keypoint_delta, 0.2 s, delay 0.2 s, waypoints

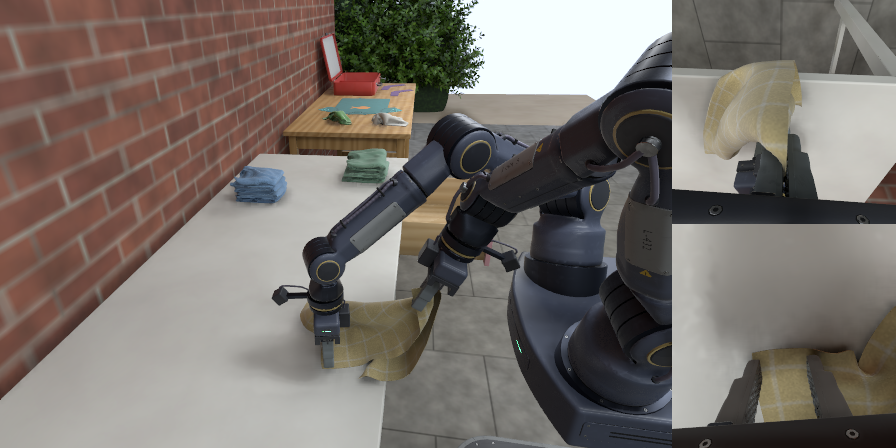R -33 640 671, 0 100 0, -4 0 100, 38. L 134 476 620, -40 91 10, -23 0 -97, 2. Base. Camera 1457, -1 46 89, 100 3 0

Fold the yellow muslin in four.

R500510499 L501500500497499496499499505 B500500500
